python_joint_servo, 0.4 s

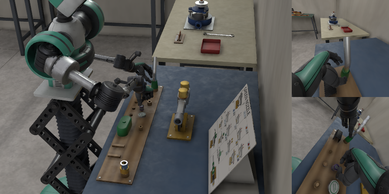R joints 72 19 -106 103 57 -36 12, 312 130 843, 1 2 -100, 12 99 2, 3, tips 17 34 106, 18 60 108, 6 44 74, -10 40 66, -22 40 60. L joints -37 24 -7 139 -37 -79 129, 317 324 885, 64 1 -77, 1 -100 -1, 48, tips 15 -16 124, 23 -79 126, 6 -78 125, -10 -40 66, -21 -39 60. Torso joints 328. Base. Camera 731 -1568 1969, -19 83 -53, 98 21 -3
right.servo_j([1.255, 0.335, -1.850, 1.796, 0.987, -0.621, 0.206])
right.gripper.move(0.003)
right.move_thumb(0.017, 0.034, 0.106)
right.move_index(0.018, 0.060, 0.108)
right.move_middle(0.006, 0.044, 0.074)
right.move_ring(-0.010, 0.040, 0.066)
right.move_little(-0.022, 0.040, 0.060)
left.servo_j([-0.648, 0.422, -0.122, 2.423, -0.641, -1.386, 2.257])
left.gripper.move(0.048)
left.move_thumb(0.015, -0.016, 0.124)
left.move_index(0.023, -0.079, 0.126)
left.move_middle(0.006, -0.078, 0.125)
left.move_ring(-0.010, -0.040, 0.066)
left.move_little(-0.021, -0.039, 0.060)
torso.move(0.328)
base.move(0.000, 0.000, 0.000)

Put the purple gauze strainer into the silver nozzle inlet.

right.servo_j([1.234, 0.335, -1.859, 1.770, 0.990, -0.592, 0.186])
right.gripper.move(0.002)
right.move_middle(0.006, 0.044, 0.075)
right.move_ring(-0.009, 0.040, 0.066)
right.move_little(-0.021, 0.040, 0.060)
left.move_thumb(0.015, -0.015, 0.124)
left.move_middle(0.006, -0.079, 0.125)
left.move_ring(-0.010, -0.041, 0.066)
left.move_little(-0.021, -0.039, 0.059)
